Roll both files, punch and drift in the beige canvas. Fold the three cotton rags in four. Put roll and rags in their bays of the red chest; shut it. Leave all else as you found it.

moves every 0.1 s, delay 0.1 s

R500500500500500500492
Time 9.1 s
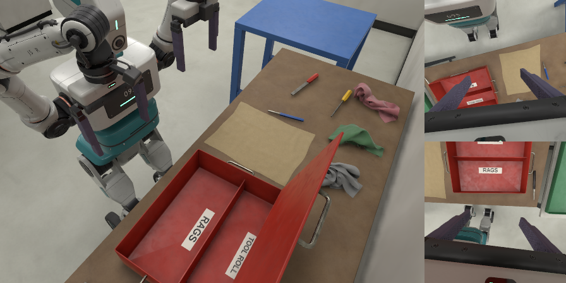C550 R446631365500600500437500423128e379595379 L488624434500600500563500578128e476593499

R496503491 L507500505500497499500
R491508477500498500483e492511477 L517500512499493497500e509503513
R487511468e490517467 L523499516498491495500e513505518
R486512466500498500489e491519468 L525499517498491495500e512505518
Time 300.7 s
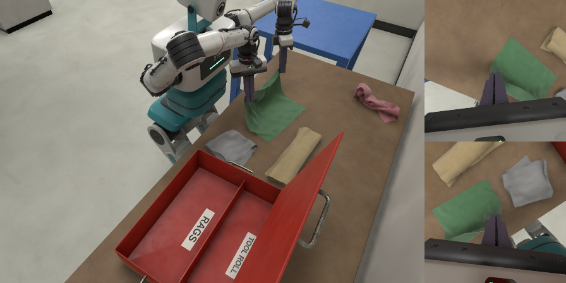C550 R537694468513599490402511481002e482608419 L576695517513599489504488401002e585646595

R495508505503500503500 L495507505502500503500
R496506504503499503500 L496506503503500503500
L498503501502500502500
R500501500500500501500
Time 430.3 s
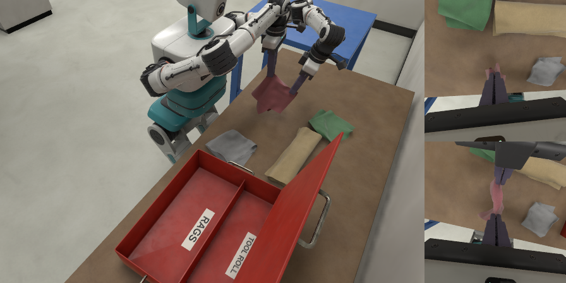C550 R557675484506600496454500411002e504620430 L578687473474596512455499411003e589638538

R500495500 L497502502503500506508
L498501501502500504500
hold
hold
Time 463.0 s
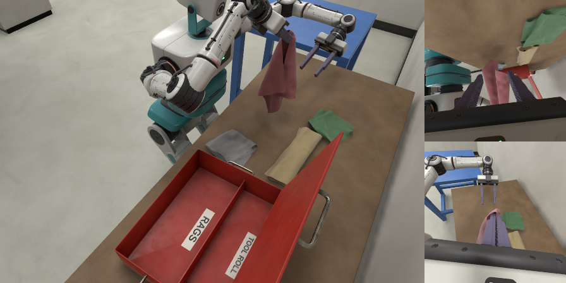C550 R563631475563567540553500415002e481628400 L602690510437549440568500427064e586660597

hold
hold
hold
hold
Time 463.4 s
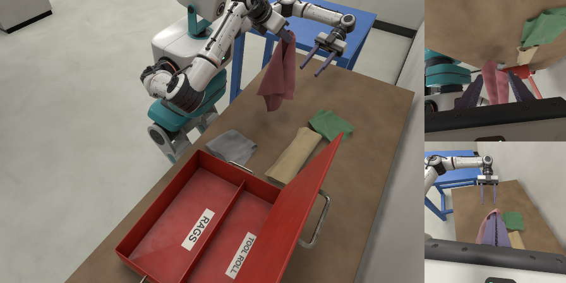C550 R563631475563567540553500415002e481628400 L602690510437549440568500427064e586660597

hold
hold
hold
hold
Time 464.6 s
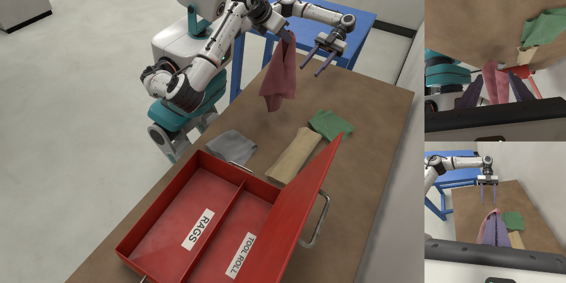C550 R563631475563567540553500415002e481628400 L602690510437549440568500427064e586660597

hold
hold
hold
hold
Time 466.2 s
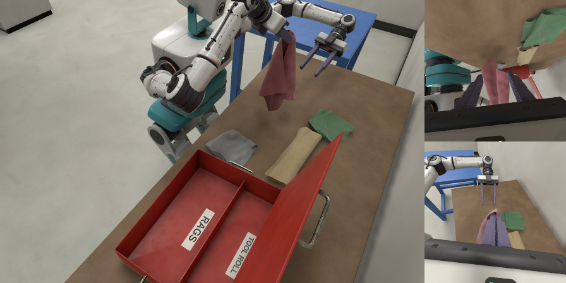C550 R563631475563567540554500416002e481628400 L602690510437549440568500427064e586660597

R500499501497497498500 L500499499
R500500501496495498500
R501500501496494497500 L500499499500499500500
R501500502495493496500 L499499499
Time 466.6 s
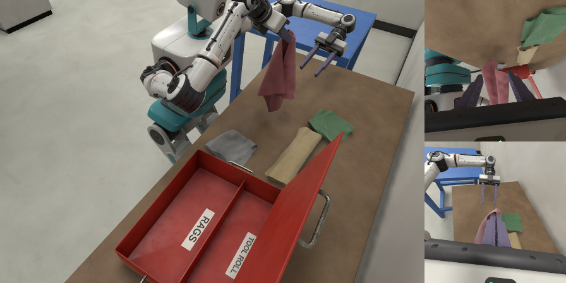C550 R563631475562567540558495419002e482629400 L602690510437549441568500427064e586659597

R500499502494493495500 L499499499
R501500502494492495500 L499499499500499500500
R501500502493491494500 L499499498
R501500503493490494500 L500499498500499500500
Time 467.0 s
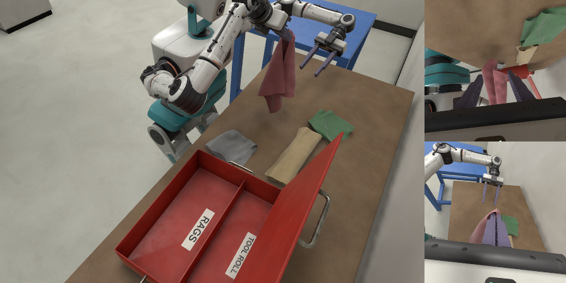C550 R564631475562566541565486425002e483630400 L602689510437549440569500428064e586659598

R500500503492489494500 L500499498500499500500
R500500502492488493500 L499499498500499500500
R501500503492488493500 L499498498500499500500
R501500503491488493500 L499498498500499500500
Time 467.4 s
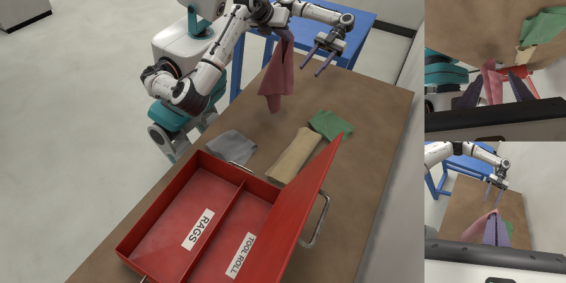C550 R564631477561565544575469441002e485632400 L602689509438549439570500429064e586659598

R501500503491488493500 L499499498500499500500
R501500503491488493500 L499499498500499500500
R501500502491488493500 L499498497500499500500
R501500502491488493500e502499502 L499498498500499500500
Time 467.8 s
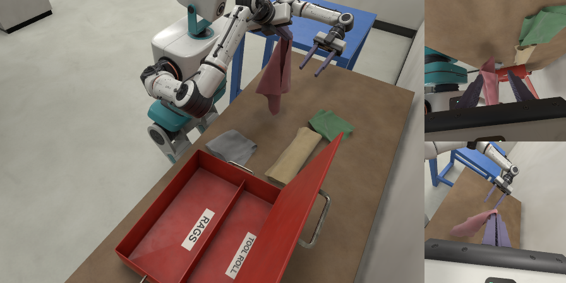C550 R564631478560565547580454461002e487634401 L601688508439550438571500430064e585659599

R501500503490487492500 L499499498500499500500
R500499503490487492500 L499499498500499500500
R501500503491488493500 L499498498500499500500
R501500503492488493500 L499498498500499500500
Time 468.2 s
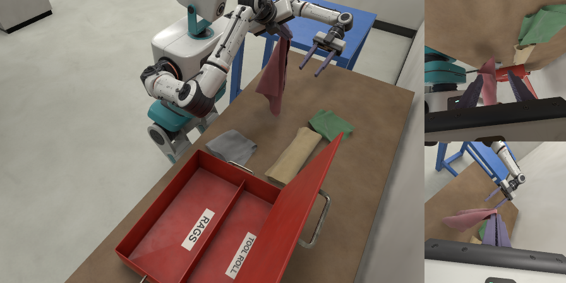C550 R565631479558565548579441485002e489634401 L601688507440550437573500431064e585659599

R501500503492488493500 L499499498500499500500
R501500503492489494500 L499499498500499500500
R501500503492490494500 L499499498500499500500
R500500503492490494500 L499499498500499500500
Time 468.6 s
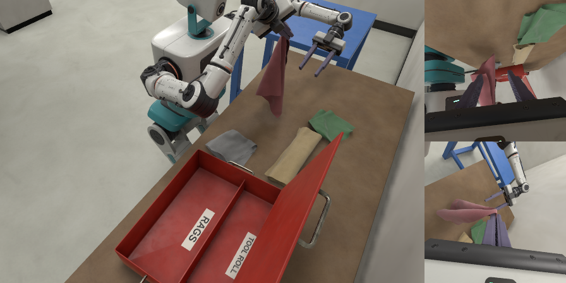C550 R565631480556566550574433504002e491635403 L600687506441550436573500432064e585659599

R500500502493490494500 L500499498500499500500
R501500501494491495500 L500499499500499500500
R501500502494492495500 L499499499
R500500502494493496500 L499499499500499500500
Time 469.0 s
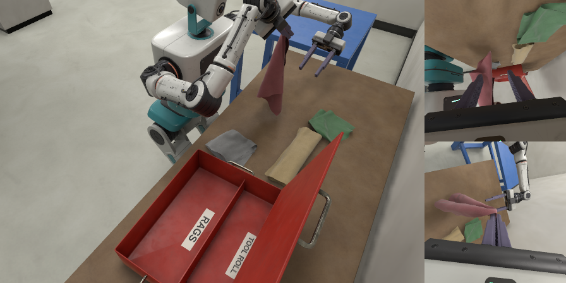C550 R565631481554567551565428525002e493636404 L600686505442550435575500433064e585659600

R500500501495494496500 L499499499
R500500501496495497500 L500499499
R500500501497496498500
R500499501498497498500 L500500499
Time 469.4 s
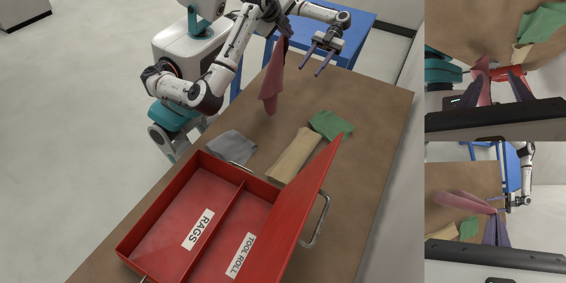C550 R565631482553568551558427536002e494636405 L600686505443550435575500434064e584659600

R500500501499498499500
hold
hold
hold
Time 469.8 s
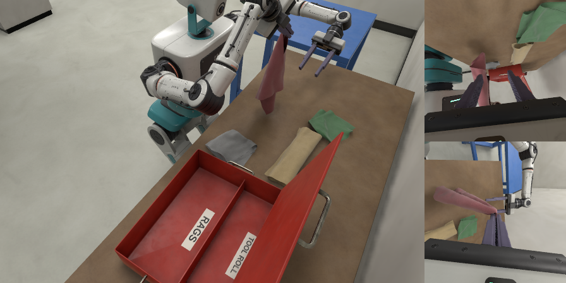C550 R566631482552568551556427539002e495636405 L600686504443550435575500434064e584659600

hold
hold
hold
hold
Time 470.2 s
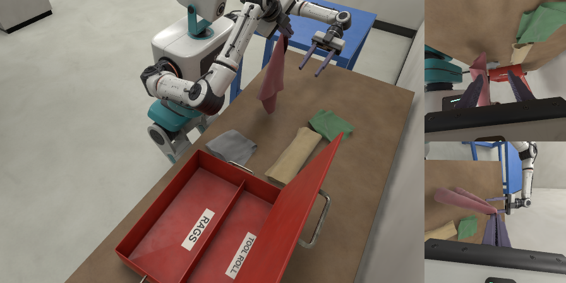C550 R566631482552568551556427539002e495636405 L600686504443550435575500434064e584659600

hold
hold
hold
hold
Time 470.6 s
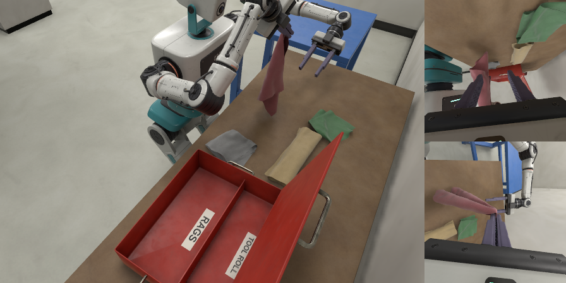C550 R566631482552568551556427539002e495636405 L600686504443550435575500434064e584659600

hold
hold
hold
hold
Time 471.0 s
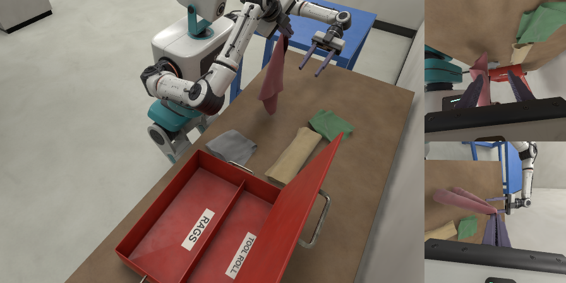C550 R566631482552568551556427539002e495636405 L600686504443550435575500434064e584659600

hold
hold
hold
hold
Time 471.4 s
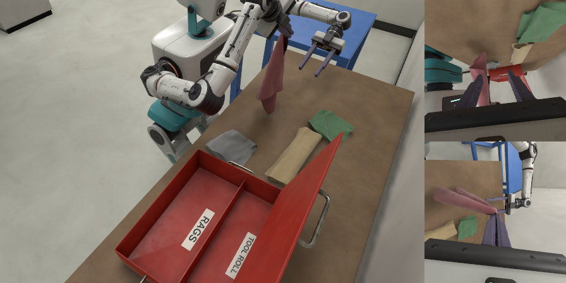C550 R566631482552568551556427539002e495636405 L600686504443550435575500434064e584659600

hold
hold
hold
hold
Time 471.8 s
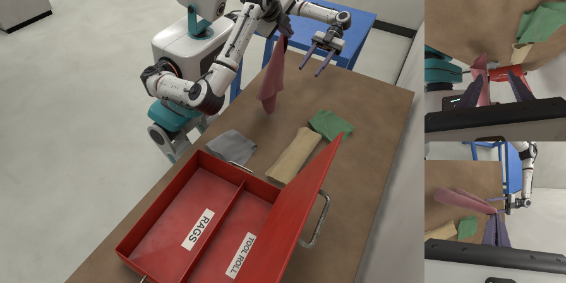C550 R566631482552568551556427539002e495636405 L600686504443550435575500434064e584659600

hold
hold
hold
hold
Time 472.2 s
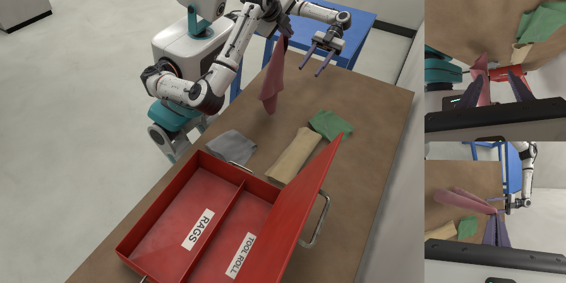C550 R566631482552568551556427539002e495636405 L600686504443550435575500434064e584659600

hold
hold
hold
hold
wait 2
